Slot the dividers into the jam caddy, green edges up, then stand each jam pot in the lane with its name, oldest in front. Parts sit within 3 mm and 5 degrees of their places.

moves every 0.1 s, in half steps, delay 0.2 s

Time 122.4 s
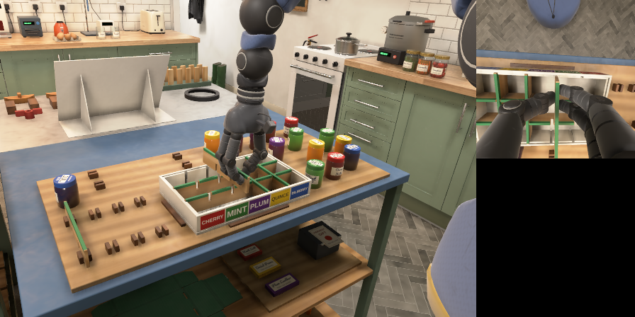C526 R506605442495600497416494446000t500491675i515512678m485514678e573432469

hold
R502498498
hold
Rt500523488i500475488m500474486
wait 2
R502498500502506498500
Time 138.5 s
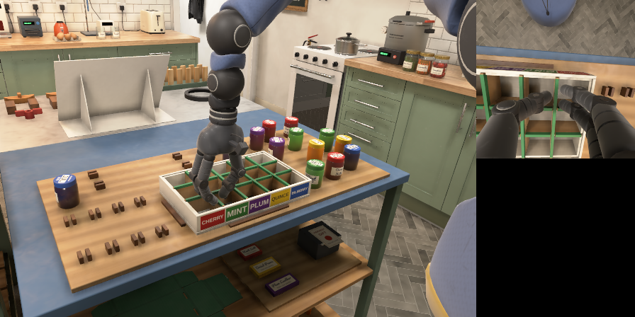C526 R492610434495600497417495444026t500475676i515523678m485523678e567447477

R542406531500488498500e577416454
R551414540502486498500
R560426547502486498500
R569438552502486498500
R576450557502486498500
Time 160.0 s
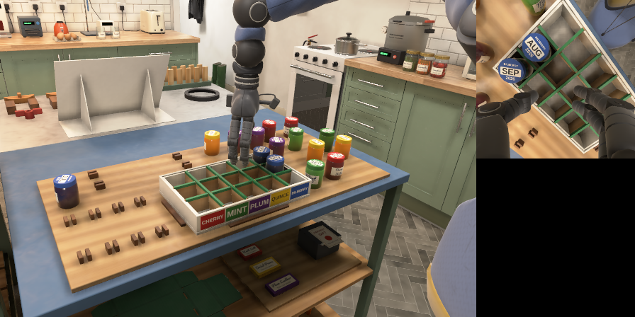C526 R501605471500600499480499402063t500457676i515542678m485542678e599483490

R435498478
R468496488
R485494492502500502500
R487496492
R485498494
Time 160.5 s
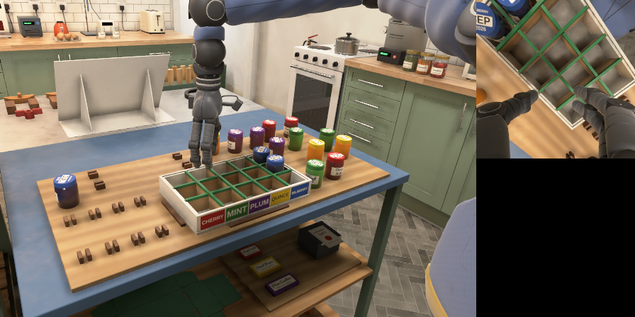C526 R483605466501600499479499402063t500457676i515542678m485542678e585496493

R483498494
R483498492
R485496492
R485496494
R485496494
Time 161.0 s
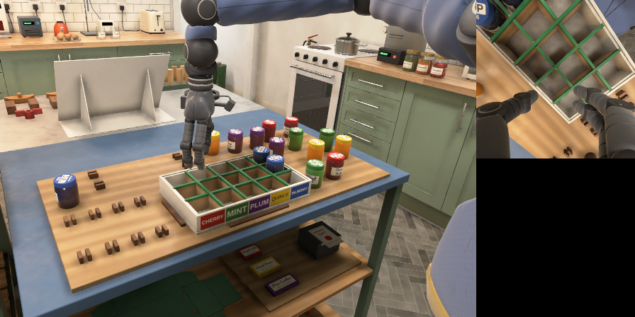C526 R478605464500600500480500402063t500457676i515542678m485542678e579502493

R485496494e482506498
R485496494e484500498
R487498494e486498498
R491498493e490502499
R491494495e490496497
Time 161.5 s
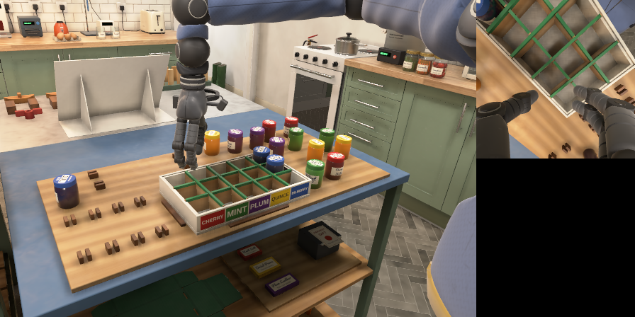C526 R474605463500600500480500402063t500457676i515542678m485542678e575504493

R491494495e494496501
R493496495e492498499
R493498495e492496499
R493498495e494498501
R494496497e492498499
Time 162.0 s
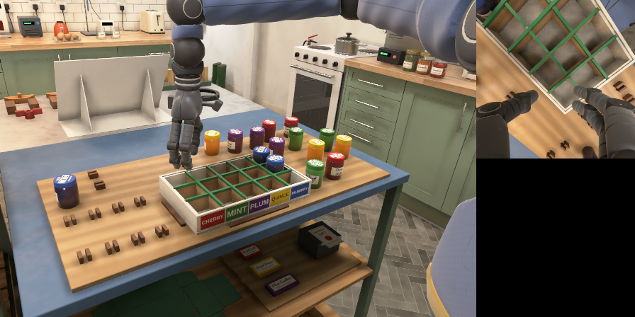C526 R471605463500600500480500402063t500457676i515542678m485542678e572504493

R494496497e492494499
R493498495e488498498
R491494493e490500499
R493496493e488498498
R494496497e490482497
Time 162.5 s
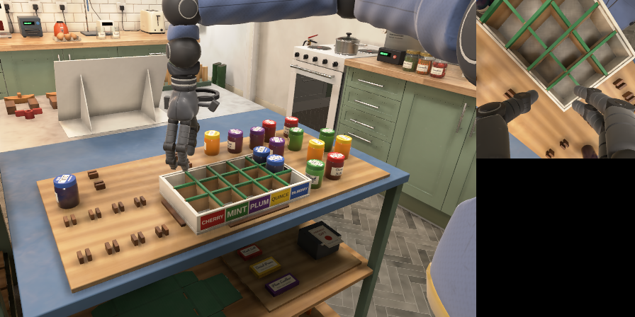C526 R469605462500600500480500402063t500457676i515542678m485542678e571503493

R494498497e490476497
R492494497e487470496
R494496497e489466495
R493496495e487466494
R493496493e487466494
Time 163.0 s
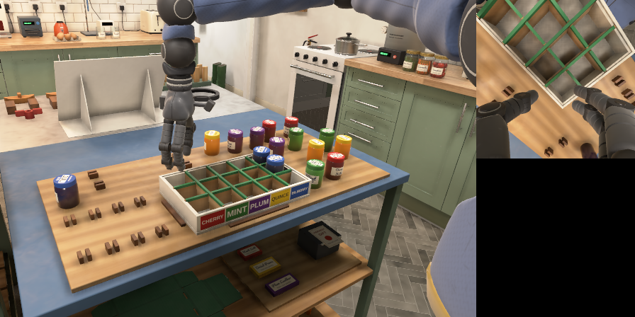C526 R467605462500600500480500402063t500457676i515542678m485542678e567496492

R493496495
R494496497
R493498495
R493496495
R493496495e489482495
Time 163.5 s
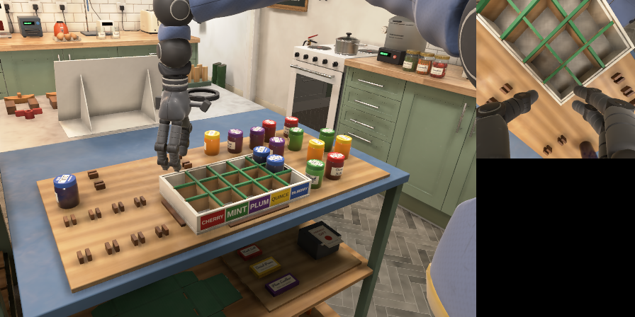C526 R464605461500600500480500402063t500457676i515542678m485542678e563487490

R489496495
R475496491e460456483
R456496486e433428468
R447496481e424424461
R441496479e425448463
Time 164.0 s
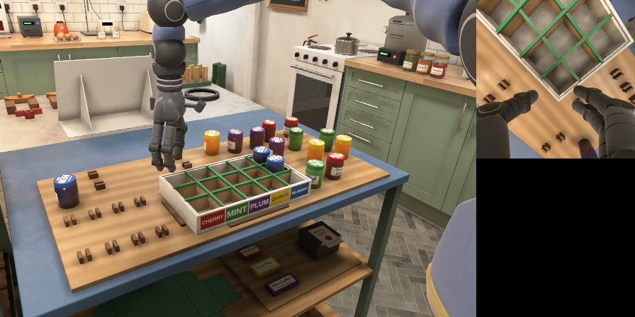C526 R460605460500600500479500402063t500457676i515542678m485542678e557479487

R431494479
R420494476
R410496471
R401496466
R397496467
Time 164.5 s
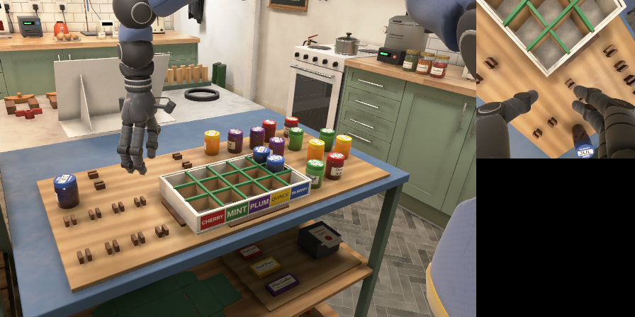C526 R440605454501600500479500402063t500457676i515542678m485542678e529462473

R397494467
R401494468
R406494472
R422496476
R441498481
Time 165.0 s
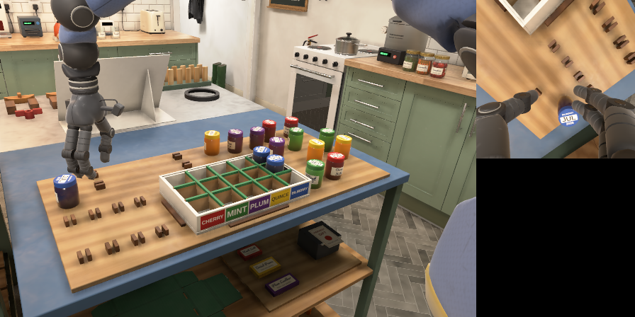C526 R414605447501600500480500402063t500456676i515542678m485542678e508460460

R462498487
R481498494
R496498497
hold
hold
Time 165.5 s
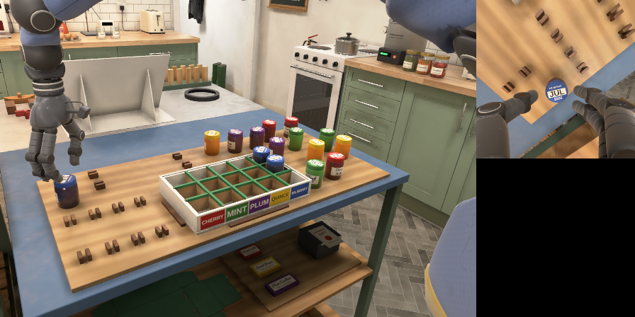C526 R399606443500600500480500402063t500456676i515542678m485542678e495461451

hold
hold
hold
R504494499
hold
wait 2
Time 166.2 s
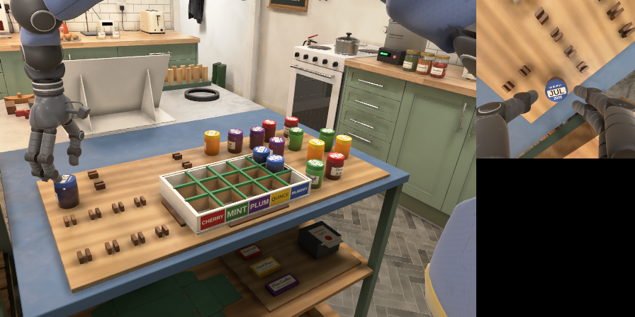C526 R399606443500600500479500402063t500456676i515542678m485542678e496461451

R504506498t500504500i500495500m500495500
R504516499
R504526499t500504500m500495500
R504528499t500504500i500495500m500495500
R502524500t500504500i500495500m500495500
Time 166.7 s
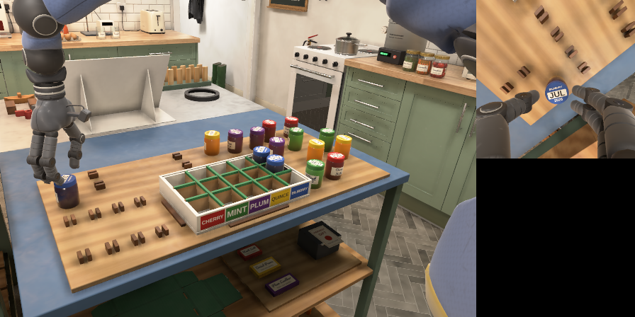C526 R400608443500600500480500402057t500459676i515538678m485539678e495462451

R502518498t500504500i500495500m500495500
R504510498t500504500i500495500m500495500
R504504498t500504500i500501500m500495500
Rt500504500m500501500
Rt500499500i500499500m500499500
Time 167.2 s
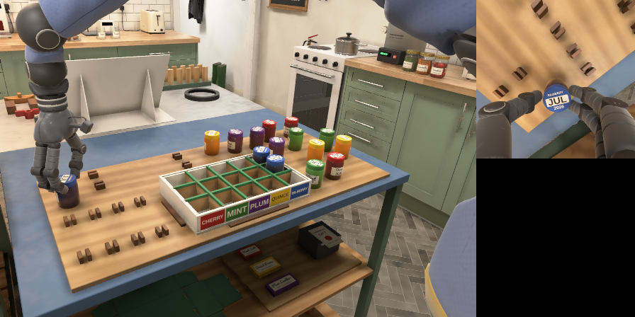C526 R400614443500600500480500402046t500465676i515533678m485533678e494466451

Rt500507499i500493499m500494499
Rt500514496i500486497m500486497
R502494498t500521493i500483495m500482495
R502486498m500484495
R504464499t500521493i500483495m500483495
R508438499
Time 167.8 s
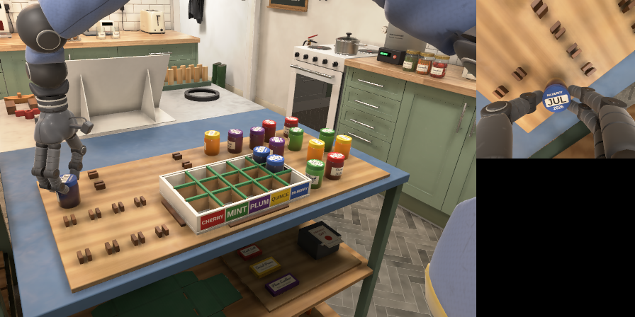C526 R400615443500600500480500402041t500468676i515531678m485530678e494466451

R526418501e534470516
R549408506
R574424513
R593444514
R603466515
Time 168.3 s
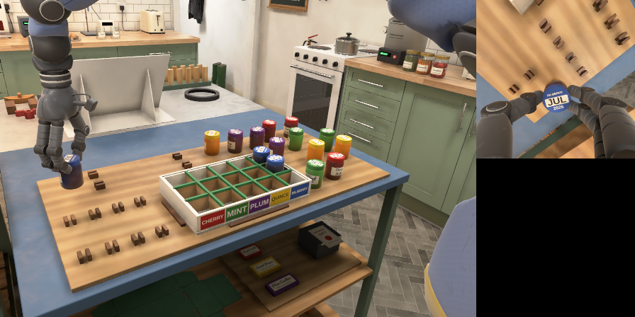C526 R405599444499600500479500402040t500468676i515531678m485530678e503458455

R609480516
R611492518
R611496518
R603496515
R595496514
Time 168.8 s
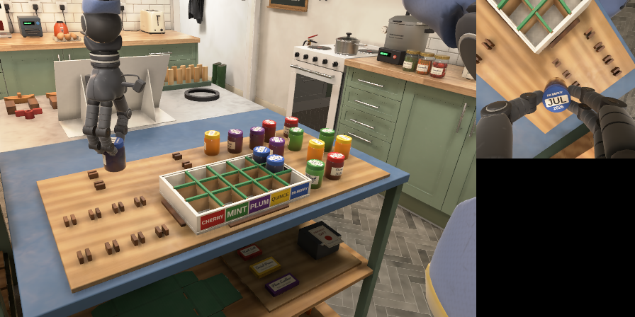C526 R432591448499600500480500402040t500468676i515531678m485530678e530455470

R582496512e574542539
R570498509e563540532
R560498508e554548529
R558496509e552558530
R555498507e551546524
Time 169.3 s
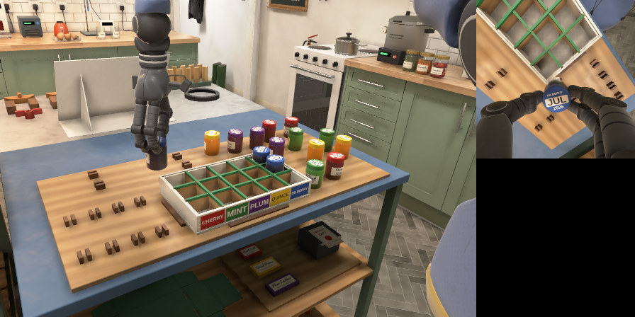C526 R455591452499600500480500402040t500468676i515530678m485530678e553465482

R551498506e542510511
R549496506e538482501
R549494504e533464494
R551496506e533452488
R564496510e539420475
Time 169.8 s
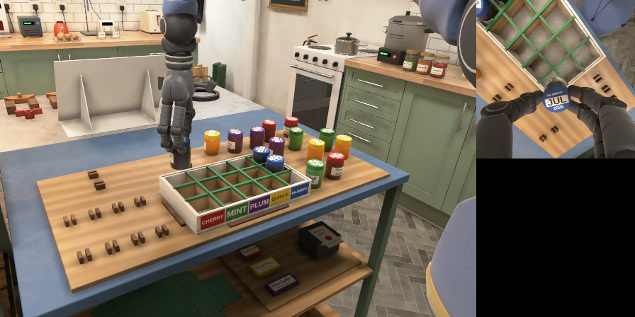C526 R469591454499600500480500402040t500468676i515530678m485530678e567471487

R584496513e552396463
R601494515e566410465
R609494516e577434470
R609496516
R609496518
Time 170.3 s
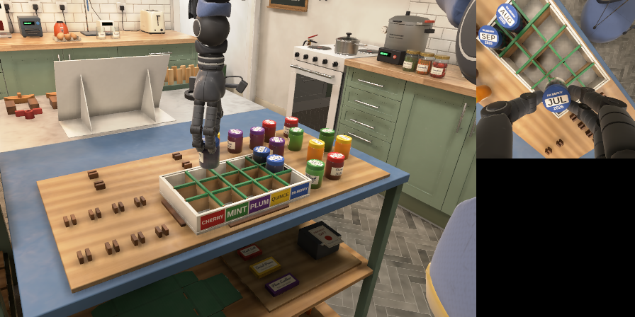C526 R491591458500600500479500402040t500468676i515531678m485530678e585446478

R609496516
R611496516
R609496514
R609496516
R595504514e563486474
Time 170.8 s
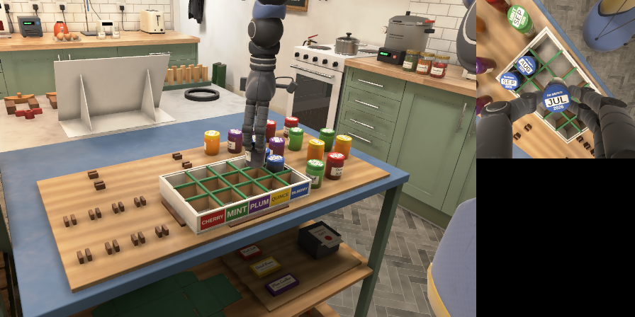C526 R518591462499600500479500402040t500468676i515530678m485530678e603435470

R572520511e548510494
R545532506
R518532502
R502520498
hold
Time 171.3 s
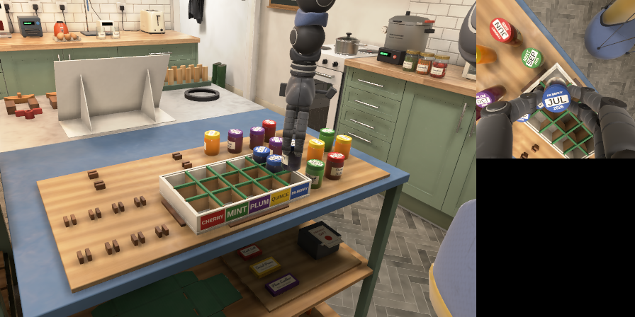C526 R540595466499600500480500402040t500468676i515530678m485530678e619432464

R500498498
hold
hold
hold
hold
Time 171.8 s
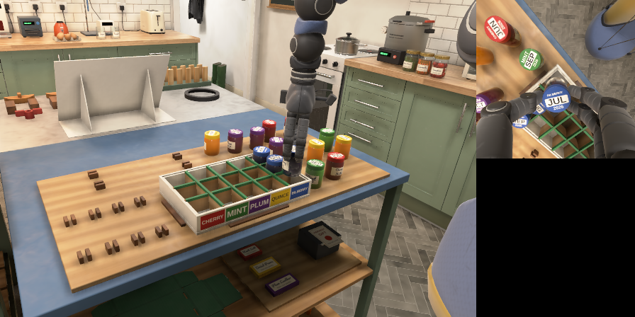C526 R540599466500600500480500402040t500468676i515530678m485530678e617434466

R500496498
R498496498
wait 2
R502496498
R502498498
R501510496
R501524496
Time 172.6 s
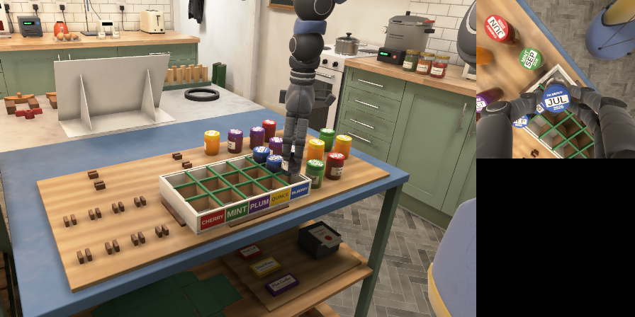C526 R540599466500600500480500402040t500468676i515530678m485530678e617434466

R501534496
R499538496
R500534498
R501530496
R501520496
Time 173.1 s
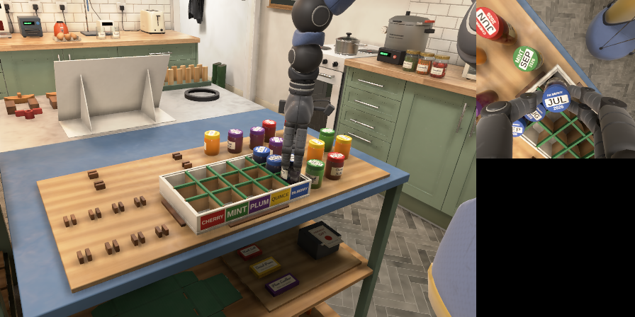C526 R540606466500600500480500402040t500468676i515530678m485530678e614439470

R502512498
R502504498
R502500498
R502498498
hold
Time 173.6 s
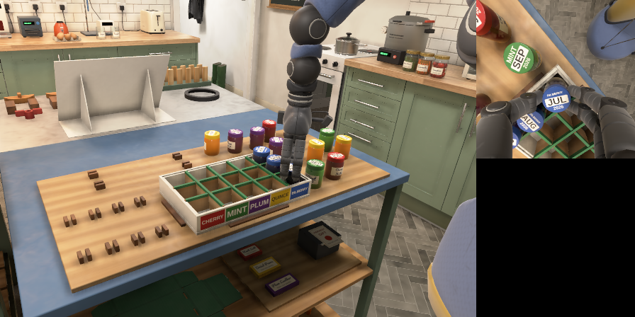C526 R540612465500600500480500402040t500468676i515530678m485530678e611443473

hold
R500500498t500511497i500492498m500491498
Rt500501500i500499500m500499500
Rt500498500i500501500m500501500
R502496498t500497500i500503500m500503500
R502480498t500497500i500504500m500504500
R500464500t500492500i500509500m500510500
R489460509t500492500i500509500m500510500
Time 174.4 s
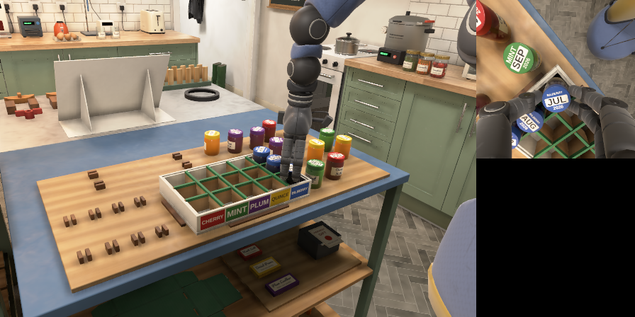C526 R540612465500600500480500402046t500465676i515533678m485533678e611443473

R477470523
R454484548m500503500
R434494571m500501500
R428498580
R425498578
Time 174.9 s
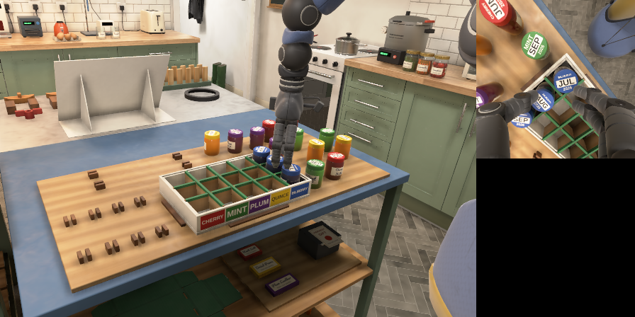C526 R533605473500600500480500402063t500457676i515542678m485542678e611440471

R427496578
R425494578
R427496578
R427498578
R428498580
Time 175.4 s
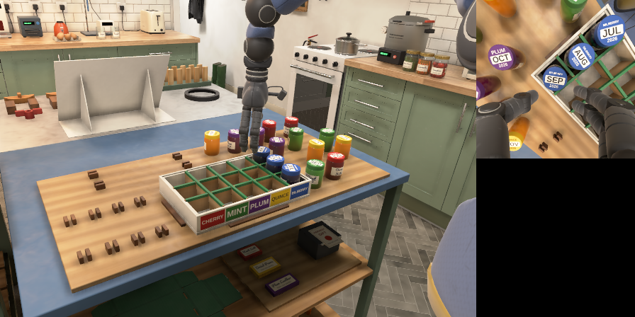C526 R512605496500600499480499402063t500457676i515542678m485542678e600450479

R428496580
R429496576
R433496571
R445496559
R459498546
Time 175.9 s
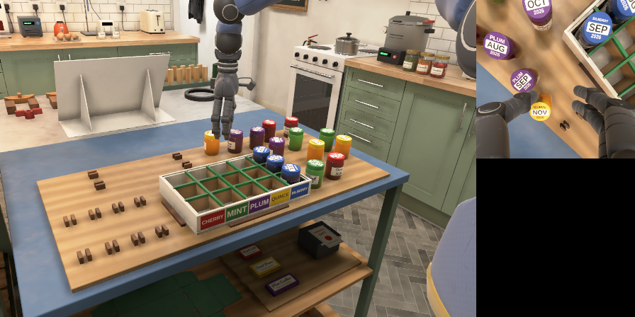C526 R492605518500600499480499402063t500457676i515542678m485542678e586464485

R477498525
R489500511
hold
hold
hold
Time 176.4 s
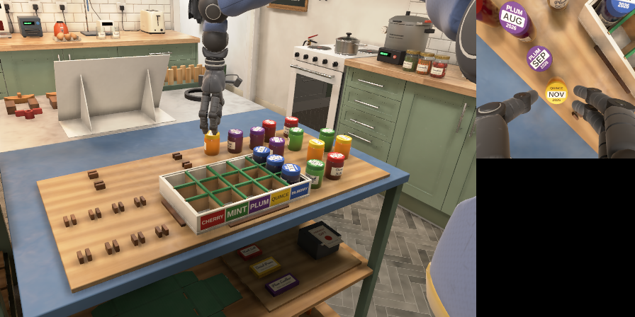C526 R484606527500600499480500402063t500457676i515542678m485542678e578473488

hold
hold
hold
R504494498
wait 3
R500506498t500504500i500496500m500496500
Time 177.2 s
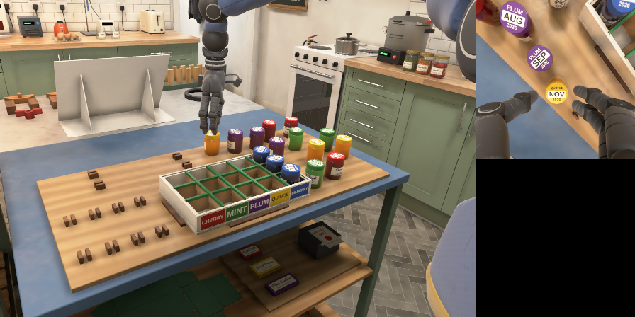C526 R484606527500600500480500402063t500457676i515542678m485542678e578473488

R498518498m500495500
R498526498i500495500
R498528498t500504500i500495500m500495500
R500524498t500504500i500495500m500495500
R502518498t500504500i500495500m500495500
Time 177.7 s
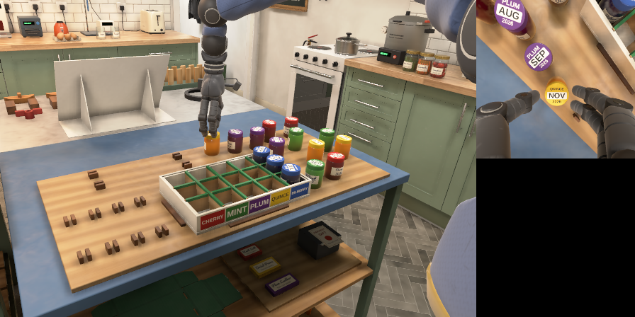C526 R483610527500600500480500402056t500460676i515538678m485538678e576478489

R502510498t500504500i500496500m500495500
R503504496t500504500i500501500m500495500
Rt500504500i500501500m500495500
R502498498t500499500i500500501m500499500
Rt500507498i500493499m500494498
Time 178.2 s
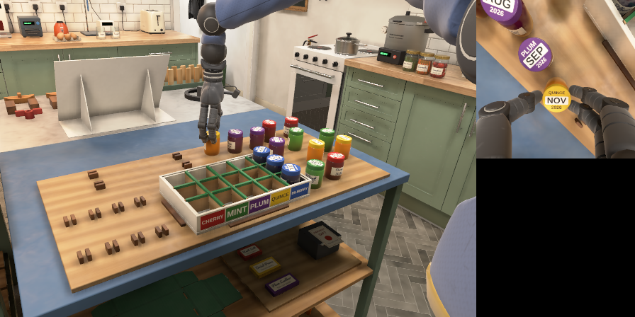C526 R483615527500600500480500402045t500465676i515533678m485532678e576480490

R502496498t500515496i500487497m500488497
R502492498t500522493i500483495m500484495
R502486498
R503468496t500521494i500484496m500483496
R507450493
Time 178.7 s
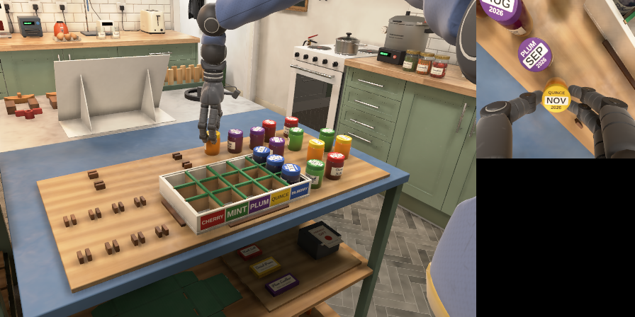C526 R483615527500600500480500402041t500468676i515532678m485530678e576479490

R517430476t500520494i500483496
R528426454m500483495
R542440432
R550464417
R553486411
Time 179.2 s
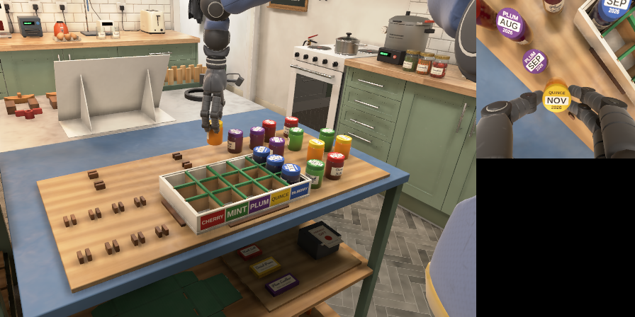C526 R486602522500600500479500402040t500468676i515532678m485530678e581468487

R555494410
R555498410
R553496413
R545496424
R537498439
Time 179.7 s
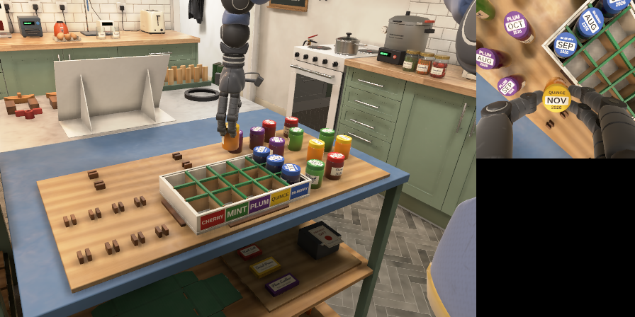C526 R499598499500600501479501402040t500468676i515532678m485530678e594455482

R525500458
R517502472
hold
R503496496
hold
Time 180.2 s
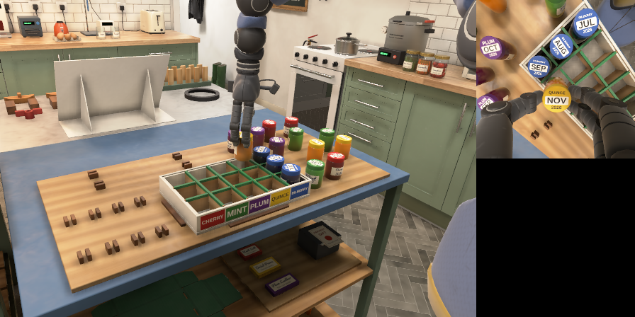C526 R508599485500600500480500402040t500468676i515532678m485530678e599451479

hold
R502510498
R501526496
R499536496
R500538498
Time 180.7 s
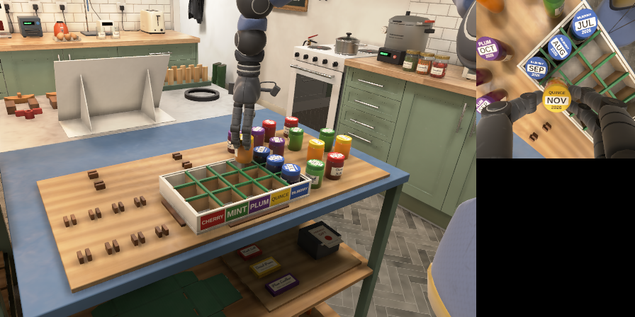C526 R508601484500600500480500402040t500468676i515532678m485530678e599452480

R502536498
R502530498
R504520498
R504512498
R502504498
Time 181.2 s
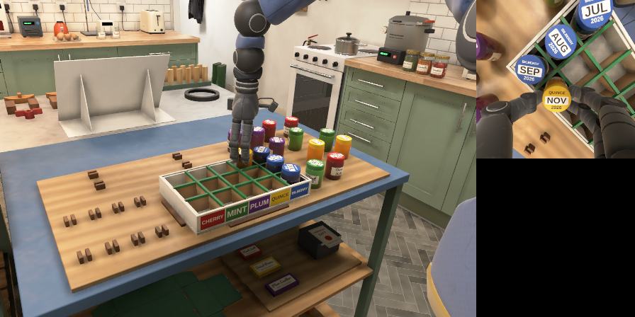C526 R508611484500600500480500402040t500468676i515532678m485530678e596458483

R500500498
hold
R502498498
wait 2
R501500496t500510497i500492498m500491498
Rt500499500i500499500m500499500
Rt500499500i500502500m500502500
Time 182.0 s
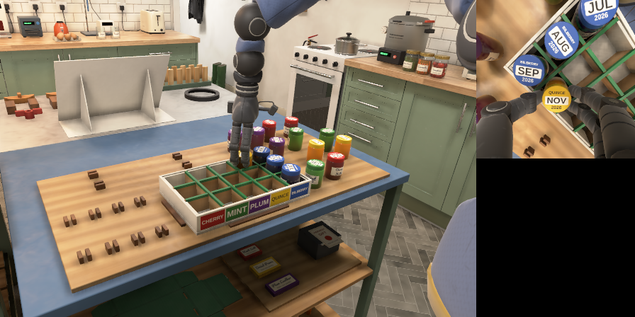C526 R508613484500600500480500402040t500468676i515531678m485530678e595459483

R502496498t500498500i500503500m500503500
R502478498t500498500i500504500m500504500
R504462498t500493500i500508500m500510500
R510458503t500490500i500509500m500511500
R521466509t500493500i500507500
R547480524m500504500
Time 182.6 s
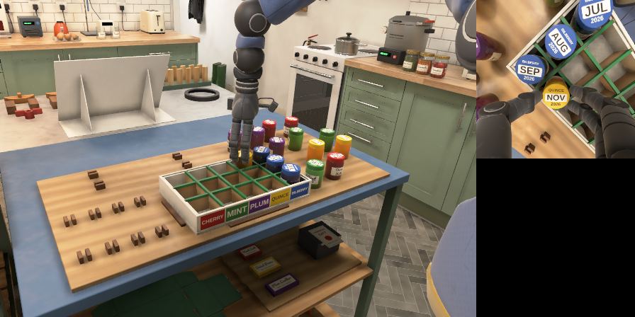C526 R508609484500600500480500402049t500463676i515536678m485534678e596457482

R574490541
R591494551
R595496552
R598496554
R600498554
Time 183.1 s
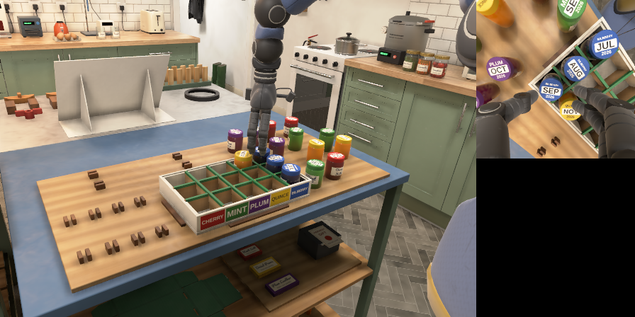C526 R522605492500600500480500402063t500457676i515542678m485542678e605447476

R600496554
R598498554
R595496552
R591498549e531496488
R574498541
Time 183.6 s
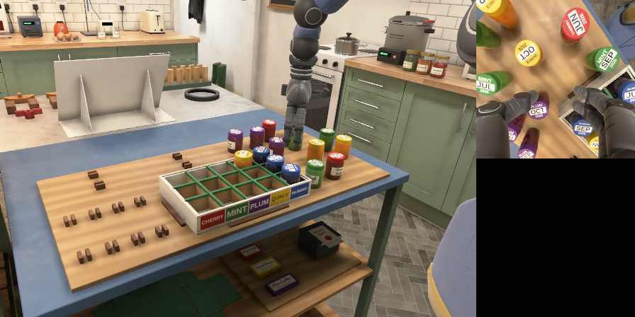C526 R549605507500600500480500402063t500457676i515542678m485542678e616438469

R556498531
R535500518
R517502506
hold
R500498500
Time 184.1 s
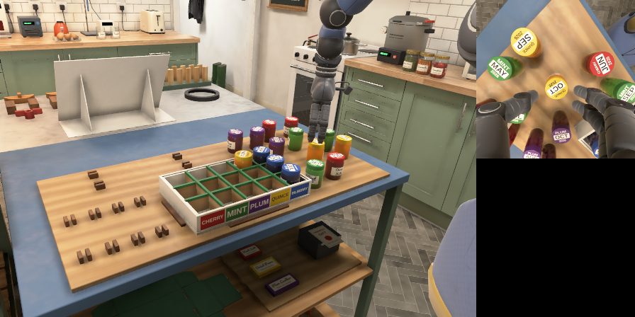C526 R567605517500600500480500402063t500457676i515542678m485542678e623436465

hold
hold
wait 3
R498498496
hold
hold
